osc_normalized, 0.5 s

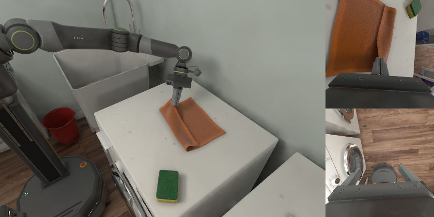R 599 27 99, 0 0 -100, 0 -100 0, 110. L 384 671 60, 33 -48 -81, -5 -87 49, 2. Camera 917 279 627, -63 39 -67, 56 83 -5

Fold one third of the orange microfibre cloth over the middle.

[-0.002, 0.000, 0.001, 0.000, 0.000, 0.000, -1.00, -0.068, 0.048, -0.169, -0.056, 0.000, -0.007, 1.00]
